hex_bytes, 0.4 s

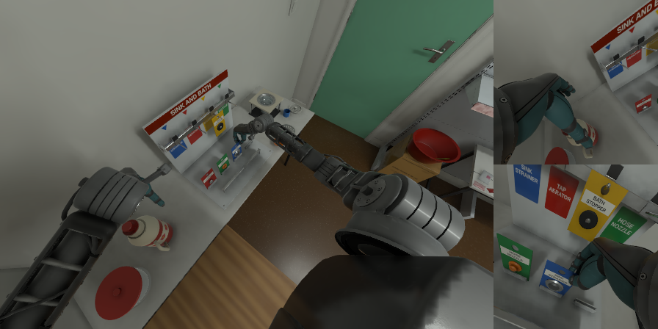R -43 742 545, -14 98 -10, -78 -5 62, 3, tips 15 37 124, 24 54 126, 6 54 126, -10 40 66. L -285 451 159, 0 100 0, 79 0 -61, 96, tips 15 12 123, 21 -106 124, 4 -106 125, -13 -107 122. Camera 873, 0 88 48, 100 0 0

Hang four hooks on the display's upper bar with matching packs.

8098067C8800800800FFD80D8587E97F97D97EF8017D87ED800800800800800800800800800000800800800800800800800800800800800800
